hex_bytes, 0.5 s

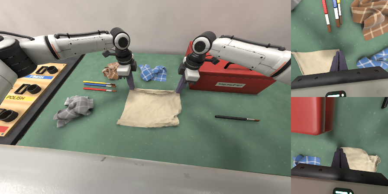R 182 436 356, -7 100 1, -11 0 -99, 2. L -77 438 385, 7 100 -2, 12 1 99, 2. Base. Head 6 54. Camera 1267, 0 81 58, 100 0 0

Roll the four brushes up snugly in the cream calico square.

8027828437F88457FDFFF8048888448058417FFFFF800800800800800
